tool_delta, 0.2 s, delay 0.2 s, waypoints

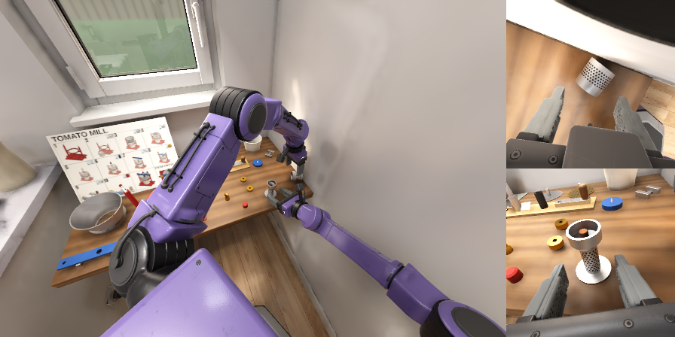R 98 588 439, -52 38 77, 83 0 56, 60. L 187 536 553, 16 98 10, 53 0 -85, 66. Head 43 44. Camera 624, 0 70 71, 100 0 0

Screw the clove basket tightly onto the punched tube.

R500500500501499500500 L508499516488506553500 E495501
